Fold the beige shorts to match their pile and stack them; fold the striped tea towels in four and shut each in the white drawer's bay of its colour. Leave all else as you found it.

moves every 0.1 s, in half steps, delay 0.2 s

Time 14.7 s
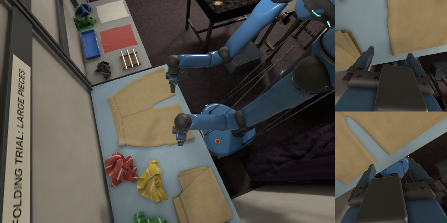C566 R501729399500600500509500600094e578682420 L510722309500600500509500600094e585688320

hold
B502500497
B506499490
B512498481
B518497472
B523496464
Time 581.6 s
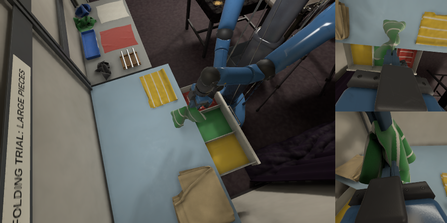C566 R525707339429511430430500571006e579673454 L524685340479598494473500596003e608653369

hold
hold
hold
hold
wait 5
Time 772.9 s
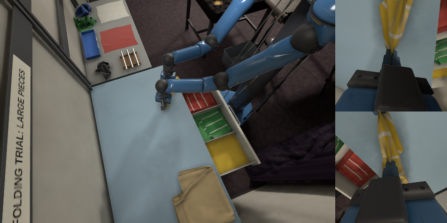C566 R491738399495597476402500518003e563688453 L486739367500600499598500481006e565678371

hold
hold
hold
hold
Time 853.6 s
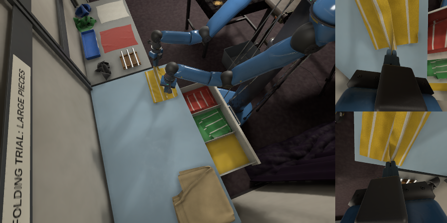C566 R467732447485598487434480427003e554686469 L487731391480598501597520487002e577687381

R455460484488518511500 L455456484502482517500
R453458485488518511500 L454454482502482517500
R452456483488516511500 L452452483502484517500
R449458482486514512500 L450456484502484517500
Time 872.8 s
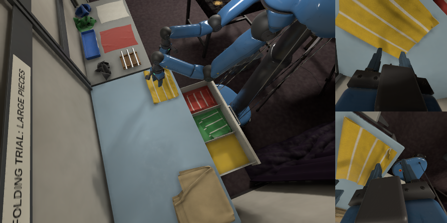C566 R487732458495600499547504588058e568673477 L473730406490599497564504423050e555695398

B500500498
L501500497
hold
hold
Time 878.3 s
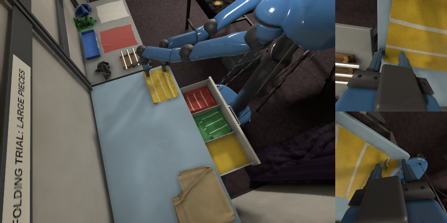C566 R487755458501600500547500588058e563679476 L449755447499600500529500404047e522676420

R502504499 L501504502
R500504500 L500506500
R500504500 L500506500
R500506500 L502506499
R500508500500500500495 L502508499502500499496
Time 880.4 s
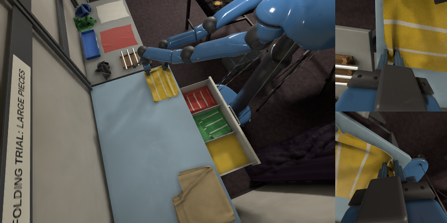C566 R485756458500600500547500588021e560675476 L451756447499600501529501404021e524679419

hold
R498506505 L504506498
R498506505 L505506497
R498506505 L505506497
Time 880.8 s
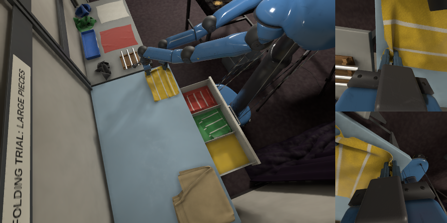C566 R485756458500600499547501588012e559673476 L451756447500600500529500404014e524679420

R497506504
hold
hold
R502506504
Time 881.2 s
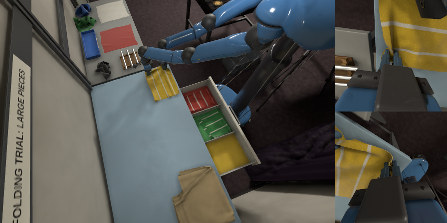C566 R484756459500600499547501588012e557670476 L452756446499600500529500404013e525680419

hold
hold
hold
R502506504502500499494 L502506499500500500493
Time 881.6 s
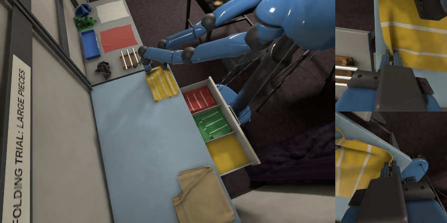C566 R484756459500600499547501588012e557670476 L452756446499600500529500404013e525680419

R502506504502500499494 L502506499500500500493
R501506502502500499494 L502506499500500500493
hold
hold
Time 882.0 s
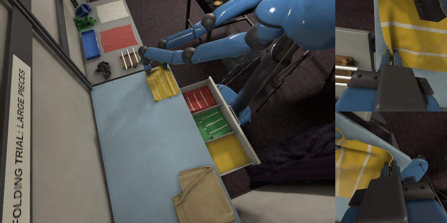C566 R484756459500600499547500588012e557670475 L452756446499600500529501404013e525681419

L502506499501500497495
L502506499501500497495
L500506500500500500495
hold
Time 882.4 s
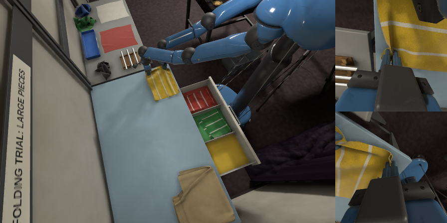C566 R484756459500600500547500588004e556668475 L452756446500600501529501404010e525681419

hold
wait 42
R498500501500500500500
hold
hold
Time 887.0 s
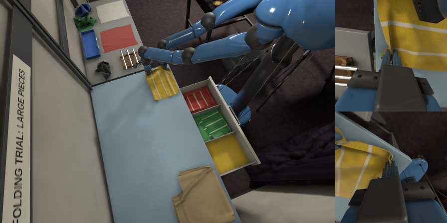C566 R484756459500600500547500588004e556668475 L452756446499600500529501404010e525681419

R500502500 L503506501
R500502500500500500505
hold
R500502500500500500495
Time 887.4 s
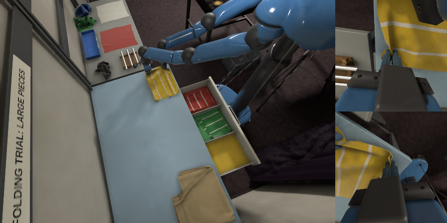C566 R484756459500600500547500588004e556669475 L452756446499600500529501404010e526681419

hold
hold
hold
hold
hold
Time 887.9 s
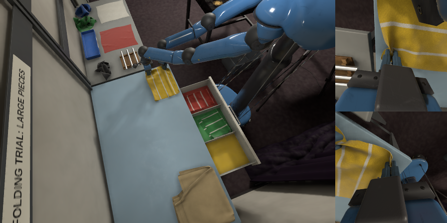C566 R484756459500600500547500588004e557669475 L452756446499600500529500404010e526681419

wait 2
L500500500500500500510
L500498500500500500512
L500494500
L502488499499500498526
L502482499495500496500
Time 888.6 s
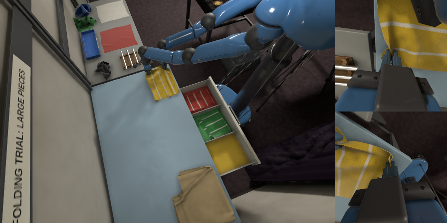C566 R484756459500600500547500588003e557669475 L452756446499600500529500404010e526681419

L500478500493498495517
L498482501494498497500
L500490500497500499500
hold
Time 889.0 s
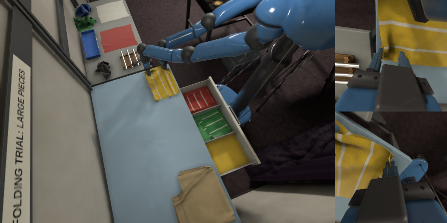C566 R484756459500600500547500588003e557669475 L452752446502600497529496405047e525679420

hold
hold
R501500502498500501500
R501500502494500501500 L499500503
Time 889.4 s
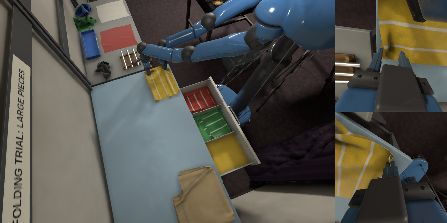C566 R484756459500600500547500588003e557669475 L452751446502600496529496404047e524679420

R501500502492500502500
R501498502491500505500 L500498504
R500498500489500506500 L499500503
R500498500490500503500 L499500503
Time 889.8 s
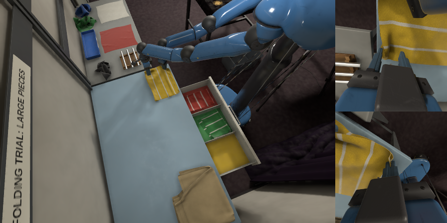C566 R484756459499600495547505588003e559674477 L452751447502600496529496404047e524678420

R500498500492500502500 L498502501
R500498500 L498506501
R502500499498500501500 L500512500
L500518500
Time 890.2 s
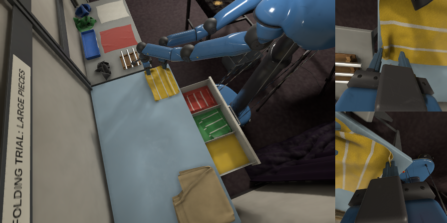C566 R484755459496599489546512588003e563680479 L452751447502600496529496404047e524677421

R500498500 L499516498
L499510498
hold
hold
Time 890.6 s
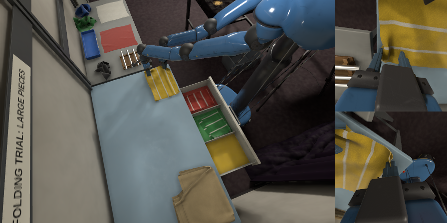C566 R484755459496599488546512588003e563681480 L451755447502600496529496404047e522675421

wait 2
L500502500
L500506500
L500504500
L502504499
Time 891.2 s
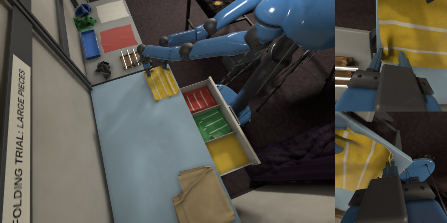C566 R484755459496599488546512588003e563681480 L451755447502600496529496404047e522674421

L502506499
L502506499498500501494
hold
hold
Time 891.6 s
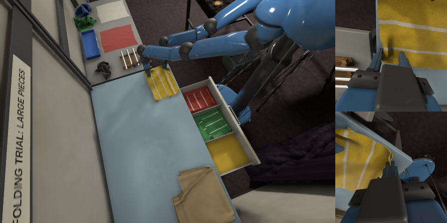C566 R484755459496599488546512588003e563681480 L451756447502600496529496404047e521673422

hold
hold
hold
L503506496500500500496
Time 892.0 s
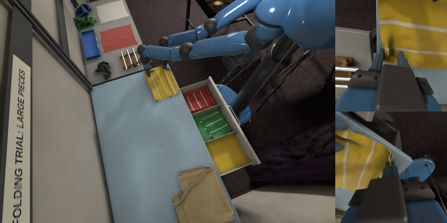C566 R484755459496599488546512588003e563681480 L451756447501600496529496404041e522674422

hold
L504506495
hold
L504506495499500498494
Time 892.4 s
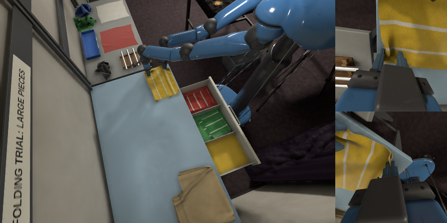C566 R484755459496599488546512588003e563681480 L451756447501600497529497404037e522675421

hold
hold
L503506496
L503506496497500499495
L503506494
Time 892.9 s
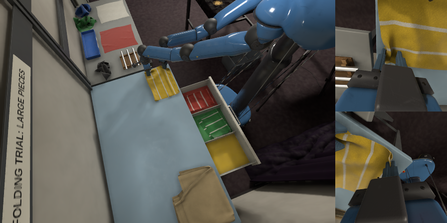C566 R484755459496599488546512588003e563681480 L451756447501600497529497404031e523676421

hold
hold
L503506496499500498495
L504506495
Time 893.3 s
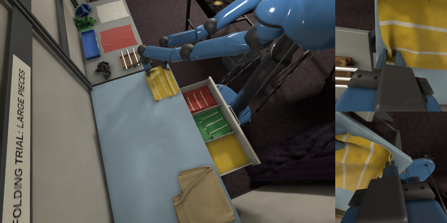C566 R484755459496599488546512588003e563681480 L451756447501600497529496404027e523676421

hold
hold
L503506496497500499494
hold
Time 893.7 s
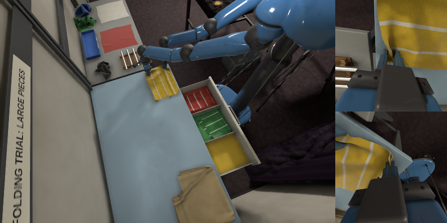C566 R484755459496599488546512588003e563681480 L452756446501600497529497404022e523676421

L503508496
hold
L504506495499500498496
L503506494
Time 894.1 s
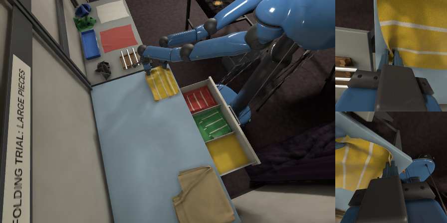C566 R484755459496599488546512588003e563681480 L452756446501600496529496404016e523676421

hold
hold
hold
L504506495
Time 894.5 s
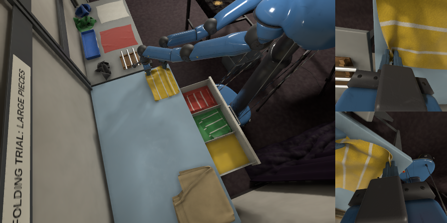C566 R484755459496599488546512588003e563681480 L452756446501600496529496404013e523676421

L503506494
hold
hold
hold
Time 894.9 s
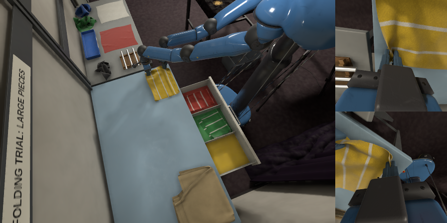C566 R484755459496599488546512588003e563681480 L452756445501600496529496404013e523677420

L504506498500500500493
L504506498500500500493
L503506496499500498493
hold
L504506498
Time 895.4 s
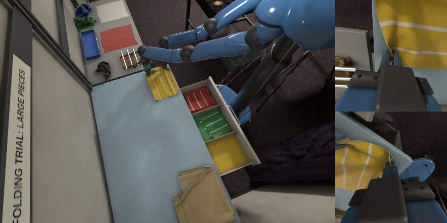C566 R484755459496599488546512588003e563681480 L452756445501600497529496404013e524678420

L504506498500500500495
L504506498500500500495
L504506498499500498495
hold
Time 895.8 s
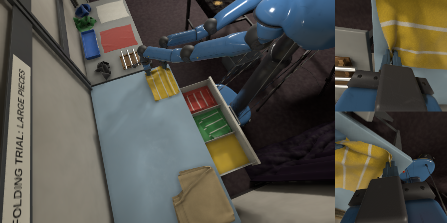C566 R484755459496599488546512588003e563681480 L452756445501600496529496404010e524678420

hold
hold
R500494500e500494500 L502500499e503496501
R500484500e500484500 L502490499e503486501
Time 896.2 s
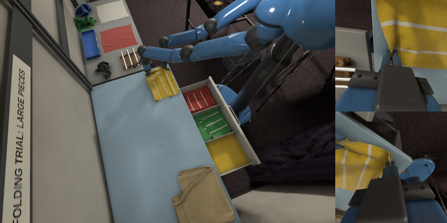C566 R484755459496599488546512588003e563681480 L452756445501600496529496404010e523677420

R500472500e500472500 L502476499e502474499
R502462499e502464499 L502462499e503468501
R503452501e503464501 L503452501e504468500
R503450501e503464501 L503450501e504468500
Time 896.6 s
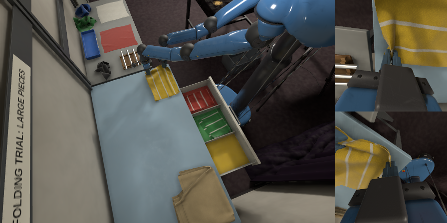C566 R483751459496599488546512588003e563678480 L452752445502600496529496404009e523674420

R500456500e500462500 L500456500e502464499
R500464500e500460500 L500464500e500462500
R500464500e500460500 L500464500e500462500
R500460500e500460500 L500460500e502462499
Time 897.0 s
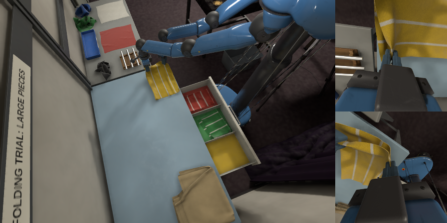C566 R484740459496599488546512588003e564670480 L452742445502600496529496404009e524667420

R500460500e500460500 L500460500e500462500
R502464499e500462500 L502462499e500462500
R502462499e500462500 L502460499e500462500
R500460500e500462500 L500460500e502462499
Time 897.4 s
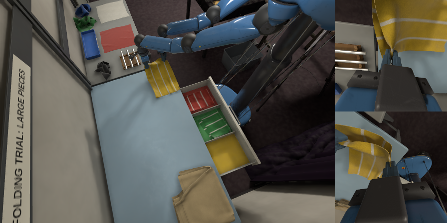C566 R484732459496599488546512588003e564661480 L452734445502600496529496404009e524658420

R500462500e500462500 L500462500e500462500
R500462500e500462500 L500462500e500462500
R500462500e500462500 L500462500e500462500
R502462499e500462500 L500464500e500462500
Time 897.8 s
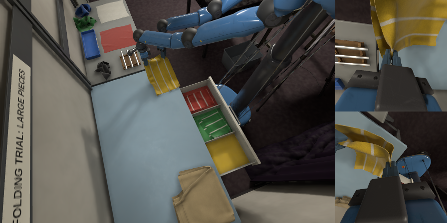C566 R484724459496599488546512588003e564653480 L452725445502600496529496404009e524650420

R503462501e500462500 L500464500e500462500
R501462502e500462500 L500462500e500462500
R500464500e500462500 L503462501e503464501
R500468500e499458498 L503466501e500460500
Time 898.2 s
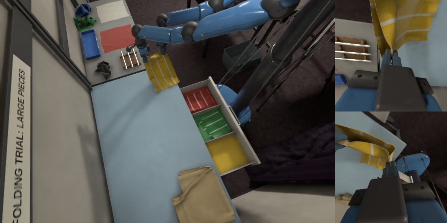C566 R484715459496599488546512588003e564644480 L452717445502600496529496404009e524641420

R502476499e497458499 L500476500e496456502
R500486500e497476499 L500486500e496472502
Re500494500 L500496500e500494500
R500498500 Le502502499
